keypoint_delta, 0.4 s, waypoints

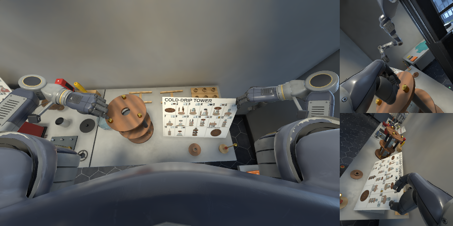R 352 515 260, -5 100 2, -95 -5 30, 33, tips 15 23 124, 24 70 125, 7 70 125, -10 40 66, -22 39 59. L -266 473 194, 49 87 -11, -85 50 19, 0, tips 21 -44 80, 17 -48 124, 6 -44 74, -10 -40 66, -22 -39 59. Base. Head -3 66. Camera 827, 0 91 41, 100 0 0

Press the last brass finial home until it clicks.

R500500499504500500495500502t500500500l500500500 L500502500t500500500i500500500m500500501r500500501l500500501 B500500500
